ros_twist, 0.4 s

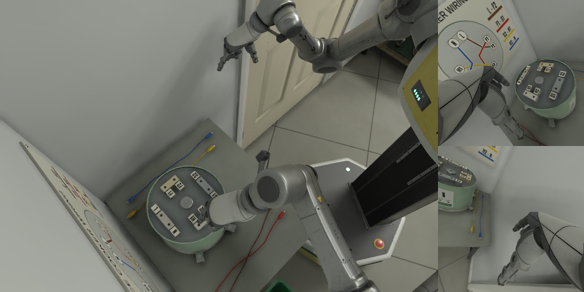R 496 -382 1010, 0 0 -100, 100 0 0, 74, tips 9 -10 133, 17 112 134, 7 47 80, -11 44 72. L 646 101 1033, 0 0 -100, -100 0 0, 73, tips 9 10 133, 17 -111 135, 7 -47 80, -11 -43 72. Base. Camera 681 295 1820, -7 -44 -90, -98 20 -2

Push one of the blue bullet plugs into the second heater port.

right_twist: {linear: {x: 0.000, y: -0.001, z: -0.089}, angular: {x: 0.00, y: 0.00, z: 0.00}}
right_gripper: {position: 0.074}
right_thumb: {thumb_x: 0.000, thumb_y: 0.000, thumb_z: 0.000}
right_index: {index_x: 0.000, index_y: 0.000, index_z: 0.000}
right_middle: {middle_x: 0.000, middle_y: 0.000, middle_z: 0.000}
right_ring: {ring_x: 0.000, ring_y: 0.000, ring_z: 0.000}
left_twist: {linear: {x: 0.000, y: 0.000, z: -0.091}, angular: {x: 0.00, y: 0.00, z: 0.00}}
left_gripper: {position: 0.073}
left_thumb: {thumb_x: 0.000, thumb_y: 0.000, thumb_z: 0.000}
left_index: {index_x: 0.000, index_y: 0.000, index_z: 0.000}
left_middle: {middle_x: 0.000, middle_y: 0.000, middle_z: 0.000}
left_ring: {ring_x: 0.000, ring_y: 0.000, ring_z: 0.000}
cmd_vel: {linear: {x: 0.000, y: 0.000}, angular: {z: 0.000}}
